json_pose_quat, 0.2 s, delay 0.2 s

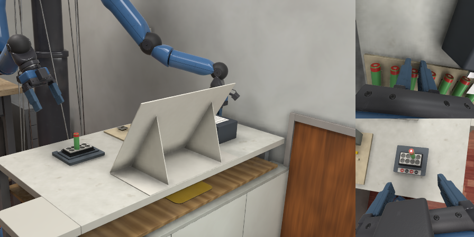R 511 -32 174, 39 37 -84, 69 -73 0, 94. L 402 653 21, -1 0 -100, 43 -90 0, 18. Base. Camera 1901 -63 562, -90 32 -31, 33 94 4
{"right": {"position": [0.511, -0.032, 0.174], "rotation": [0.106, -0.892, -0.355, -0.260], "gripper": 0.094}, "left": {"position": [0.402, 0.653, 0.021], "rotation": [0.001, 0.976, 0.220, -0.005], "gripper": 0.018}, "base": [0.000, 0.000, 0.000]}

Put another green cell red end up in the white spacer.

{"left": {"position": [0.402, 0.654, 0.032], "rotation": [0.003, 0.976, 0.220, -0.001], "gripper": 0.000}}
